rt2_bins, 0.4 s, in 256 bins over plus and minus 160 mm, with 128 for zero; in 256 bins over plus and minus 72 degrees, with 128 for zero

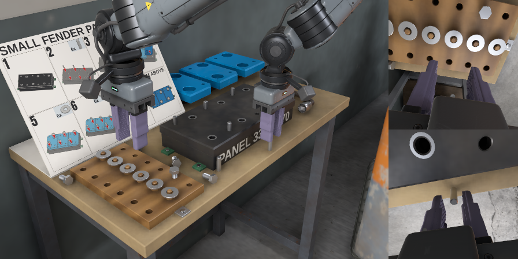R 18 -56 28, 0 0 -100, 0 -100 0, 24. L 130 260 112, 0 0 -100, -100 0 0, 41. Base. Camera -434 688 511, 60 -64 -48, -74 -68 -1

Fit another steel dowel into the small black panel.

0 127 128 119 128 128 128 205 128 128 128 128 128 128 145 128 128 128
